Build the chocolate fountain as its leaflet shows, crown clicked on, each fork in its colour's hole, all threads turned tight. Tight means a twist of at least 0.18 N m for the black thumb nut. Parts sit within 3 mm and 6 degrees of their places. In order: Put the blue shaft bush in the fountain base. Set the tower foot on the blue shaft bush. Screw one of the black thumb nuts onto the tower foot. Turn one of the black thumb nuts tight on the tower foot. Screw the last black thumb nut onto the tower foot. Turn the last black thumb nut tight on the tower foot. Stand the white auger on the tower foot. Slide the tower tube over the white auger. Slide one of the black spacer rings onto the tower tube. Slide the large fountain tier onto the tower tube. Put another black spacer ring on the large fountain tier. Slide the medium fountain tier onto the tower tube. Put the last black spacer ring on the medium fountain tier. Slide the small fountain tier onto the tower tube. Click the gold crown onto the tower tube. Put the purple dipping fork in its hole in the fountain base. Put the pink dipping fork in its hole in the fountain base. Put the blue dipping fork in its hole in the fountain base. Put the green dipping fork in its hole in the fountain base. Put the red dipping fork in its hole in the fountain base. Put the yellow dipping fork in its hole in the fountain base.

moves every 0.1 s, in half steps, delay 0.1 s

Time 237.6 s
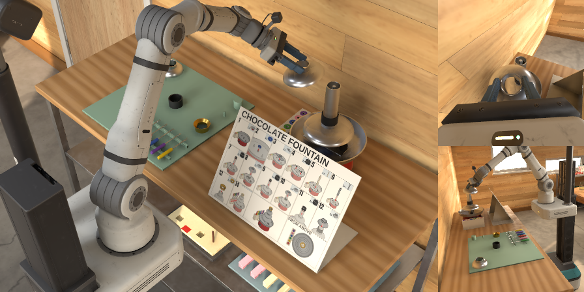C544 R554764605581555481477500403049e460692546

R567506456
R545508472
R523508486
R508506497
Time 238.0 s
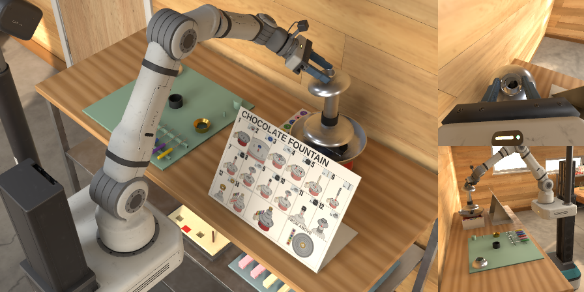C544 R569764594582555480477500403049e466692542

hold
R500500500
hold
hold
hold
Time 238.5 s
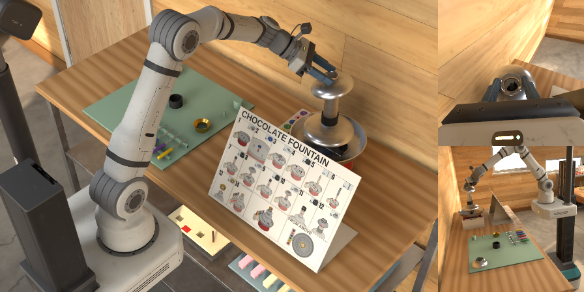C544 R571765594582554480477500403049e467693542

R500500500
R500504500
R500506500
R501508499500498503500
R504506499
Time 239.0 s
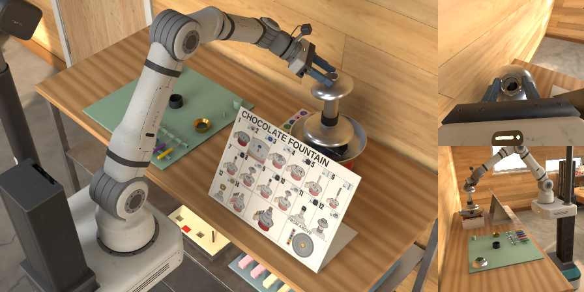C544 R571767594581555481477500403049e468693543

R507504499500500500500
R508502497
R508500497501500501500
R508500497503500511500
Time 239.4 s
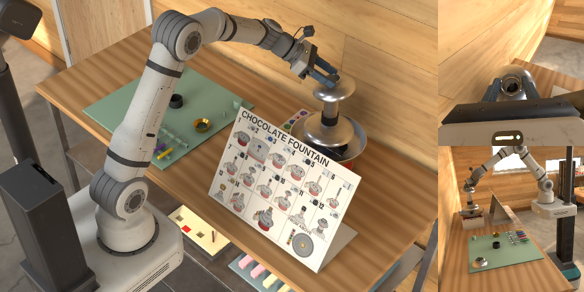C544 R573768593581555481477500403049e469694543

R507504496504500521500
R506508497507500524500
R503510500506500523500
R500510500504500518500
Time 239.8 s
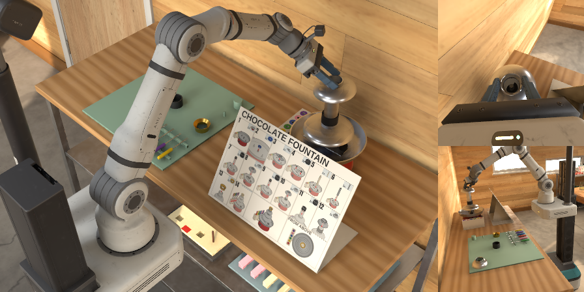C544 R574769593572568483477500403049e471694542

R499510501504500516500
R497506500504500510500
hold
hold
